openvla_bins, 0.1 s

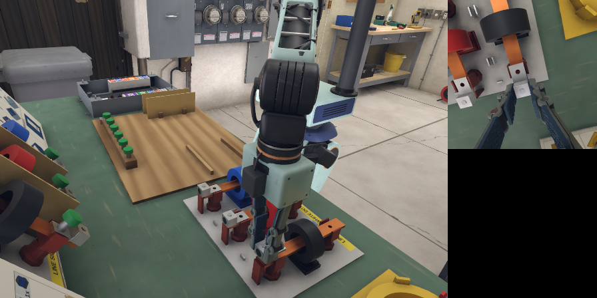R 70 165 525, -5 87 48, 52 43 -73, 24. Base. Camera 491, 5 -87 -48

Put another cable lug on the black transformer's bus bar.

128 128 128 128 128 128 0 128 128 128
